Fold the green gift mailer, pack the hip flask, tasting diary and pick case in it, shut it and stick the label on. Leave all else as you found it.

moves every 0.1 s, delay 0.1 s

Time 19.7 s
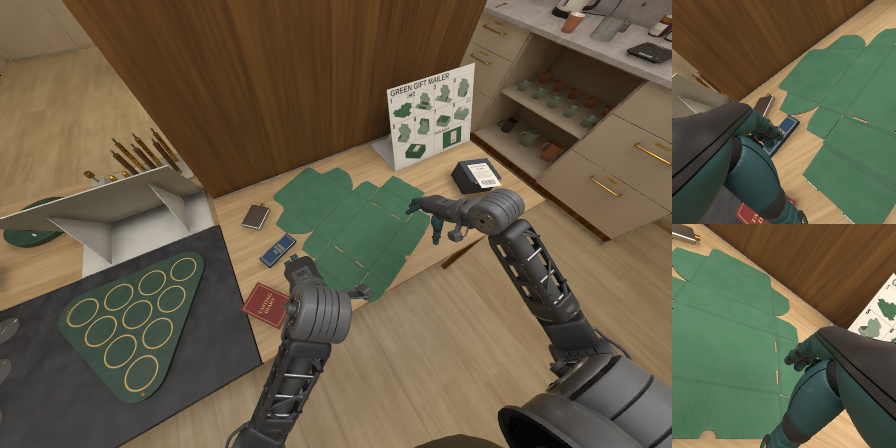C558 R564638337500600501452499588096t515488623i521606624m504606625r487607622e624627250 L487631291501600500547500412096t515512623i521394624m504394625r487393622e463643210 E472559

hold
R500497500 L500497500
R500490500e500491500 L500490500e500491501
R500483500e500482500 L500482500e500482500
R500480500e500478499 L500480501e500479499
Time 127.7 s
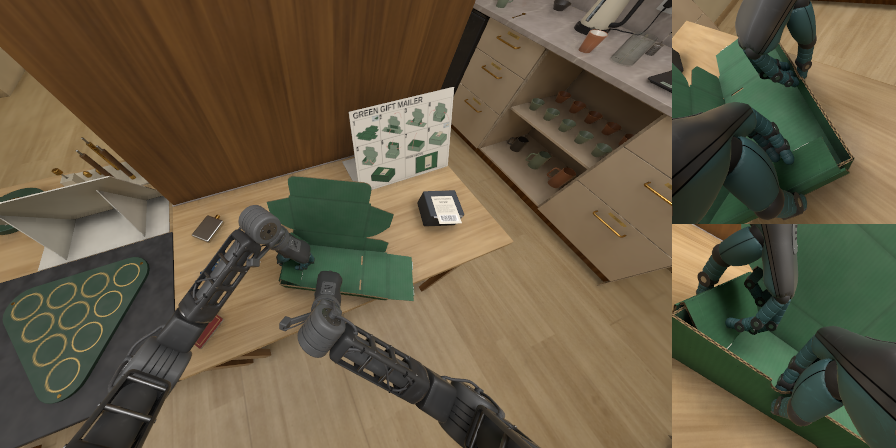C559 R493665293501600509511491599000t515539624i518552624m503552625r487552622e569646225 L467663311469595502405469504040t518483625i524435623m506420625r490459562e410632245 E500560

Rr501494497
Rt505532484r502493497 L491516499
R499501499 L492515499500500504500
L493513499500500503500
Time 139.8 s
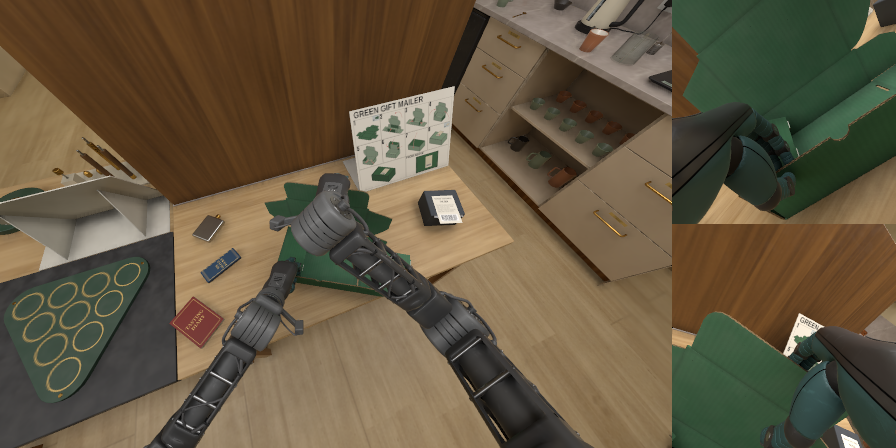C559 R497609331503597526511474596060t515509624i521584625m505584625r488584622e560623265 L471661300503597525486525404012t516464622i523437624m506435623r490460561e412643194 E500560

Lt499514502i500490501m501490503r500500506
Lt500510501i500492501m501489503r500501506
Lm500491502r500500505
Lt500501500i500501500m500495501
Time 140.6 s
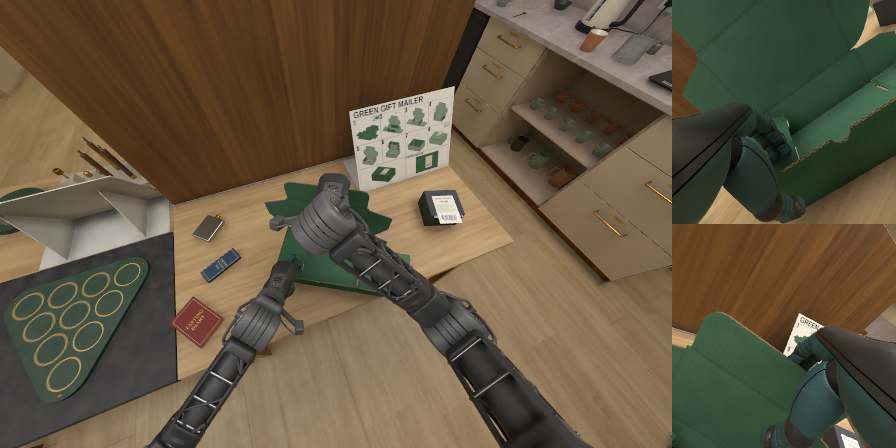C559 R497609331503597526511474596060t515509624i521584625m505584625r488584622e560623265 L471661300503597524485524404066t515492624i524414626m507407625r490460566e412643196 E500560

L499500501497501500500m499495499
L499501500497502500500m500500499
L499500500497502501500m500504500
L499500500497501501500m500506501
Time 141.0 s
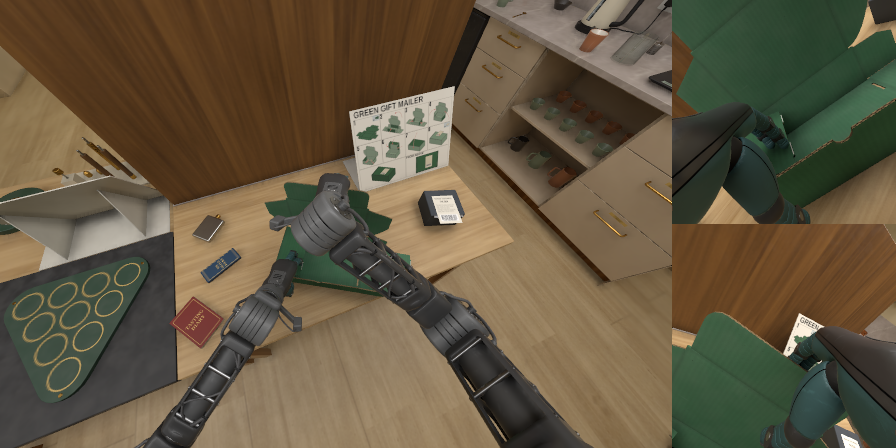C559 R497609332503597526511474596060t515509624i521584625m505584625r488584622e560623265 L470661300504598520483520404078t515497624i524410625m506398623r490460566e411643198 E500560

L500500500496501501500m500508502
L500501499496502500500m500509502
L499501499496502500500m500510501
L498502499496501501500m500511501
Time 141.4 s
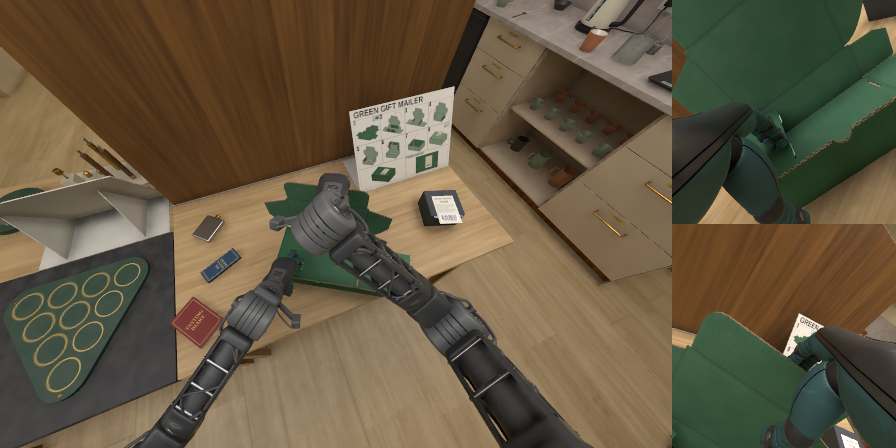C559 R497609332503597526511474596060t515509624i521584625m505584625r488584622e560623265 L470660300503599516481516403076t515497624i524410625m506401625r490460566e411643200 E500560

L499502499496501501500m500511501
L499502499496501501500m500509501
L498503498496503501500
L497503496496505501500
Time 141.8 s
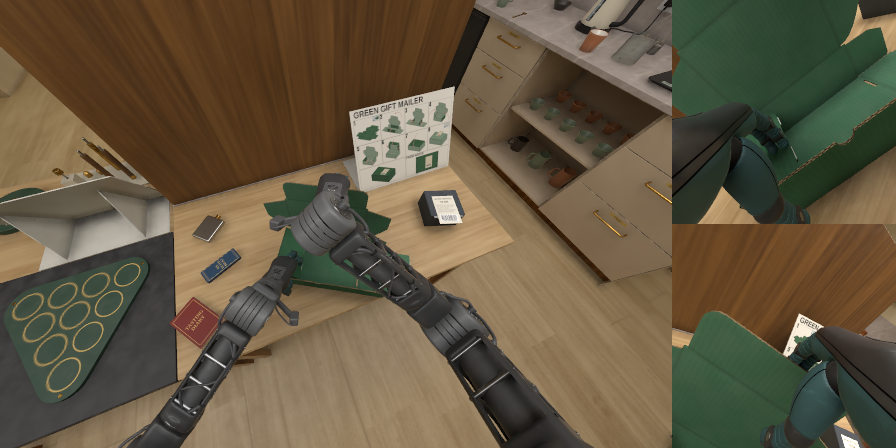C559 R497609332503597526511474596060t515509624i521584625m505584625r488584622e560623265 L470660301502599512479512403073t515497624i524410625m507408625r490460566e411643202 E500560

L496503495495505501500m499507500
L496502496495505501500
L496502497496506501500
L496501497496506501500m499503500
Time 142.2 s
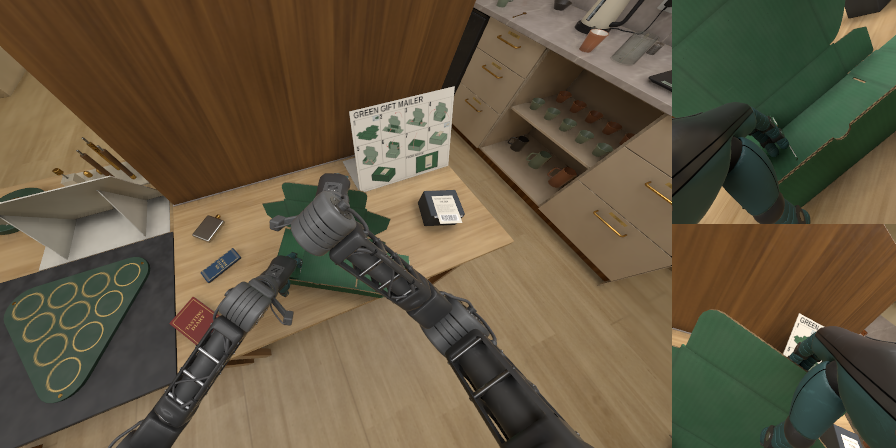C559 R497609332503597526511474596060t515509624i521584625m505584625r488584622e560623265 L469660299502600506470507405070t515497624i524410625m506413625r490460566e406642205 E500560

L496501497497504501500m499502500
L498501499498502500500m499500500
Lm500499500
Lm500498500
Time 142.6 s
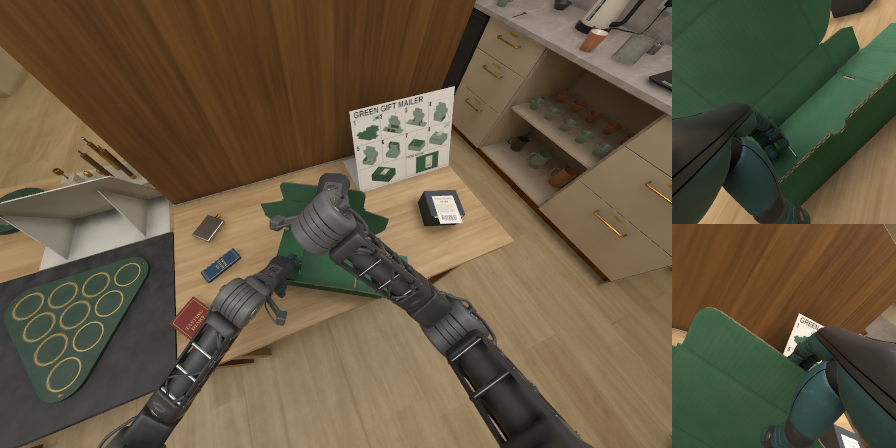C559 R497609332503597526511474596060t515509624i521584625m505584625r488584622e560623265 L468660298501600503465504407070t515497624i524410625m506414625r490460566e405641206 E500560

Rt500502500i500499500m499499500r500499500 Lm500497501
R500494503t500513500i500488500m499488500r500488500 Lm500497501
R501483509 Lm500496501
R503472510t500502500i500499500m500500499r500494500
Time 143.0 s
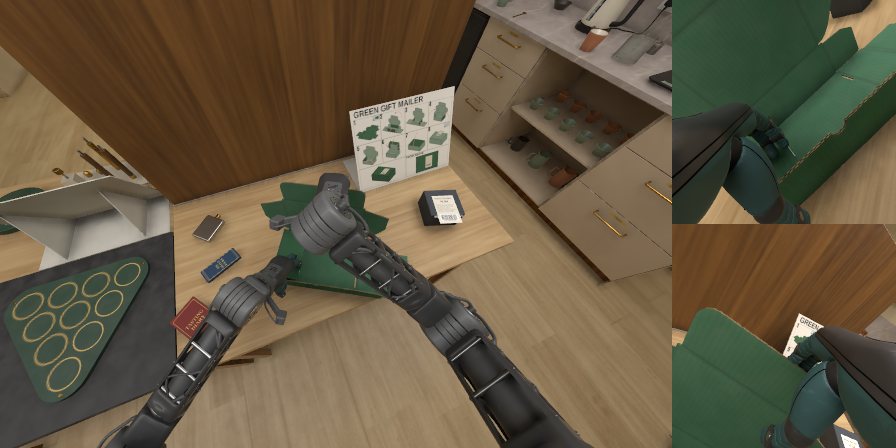C559 R497608332503597526511474596054t515512624i521581626m504581626r488581622e559623265 L468660298501600503465503407070t515497624i524410625m506413625r490460566e405641207 E500560

R505465504t501510499i500496499m501498499r500497499e496481515 Lm501496500
R507472490t500502500i500497500m500497500
R509486474t500503500m500496500r500498500 Lm500497500
R509498464500499500500t500502500i500498500m500499500e488523480 Lm500498500
